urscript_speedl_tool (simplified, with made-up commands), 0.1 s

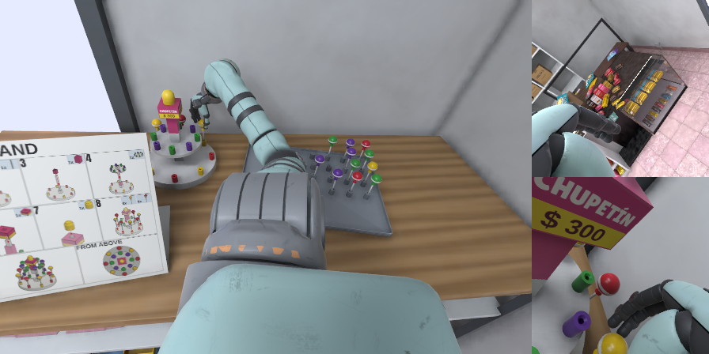R -159 453 695, -2 100 -1, -67 -1 74, 31, tips 13 17 105, 20 61 106, 6 61 106. L -405 108 -339, -1 100 0, 100 1 -9, 81, tips 13 10 103, 18 -89 104, 3 -90 105. Base. Head -85 44. Camera 564, 6 69 72, 100 -9 0

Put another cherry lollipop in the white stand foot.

right: speedl(in_tool([-0.015, -0.013, -0.082, 0.00, 0.00, 0.00]), a=5)
right: rq_move(152)
right: set_thumb([0.000, 0.000, 0.000])
right: set_index([0.000, 0.022, 0.000])
right: set_middle([-0.010, 0.009, 0.000])
left: speedl(in_tool([0.000, 0.000, 0.000, 0.00, 0.00, 0.00]), a=5)
left: rq_move(0)
left: set_thumb([0.000, 0.000, 0.000])
left: set_index([0.000, 0.000, 0.000])
left: set_middle([0.000, 0.000, 0.000])
set_base([0.000, 0.000, 0.00])
set_head([0.00, 0.00])
